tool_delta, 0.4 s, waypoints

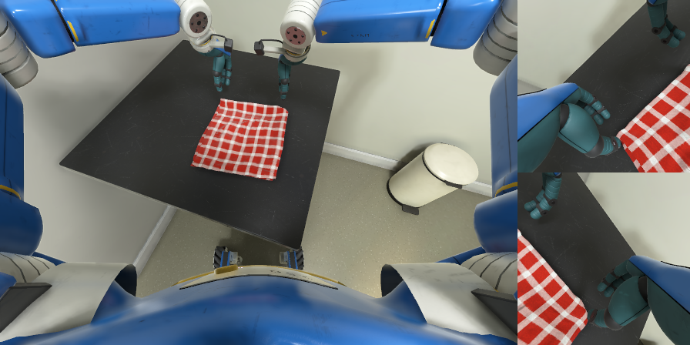R 75 401 515, -1 98 -21, 6 21 98, 35, tips 15 22 124, 21 72 125, 4 72 125. L -113 400 549, -6 98 -19, -26 -20 -94, 35, tips 15 -22 124, 21 -72 125, 4 -72 125. Base. Head 0 60. Camera 1210, 0 87 49, 100 0 0

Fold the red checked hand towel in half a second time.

R507481502498498488502t500498500i500502500m500501500 L505502498502498513502t500501500i500498500m500499500
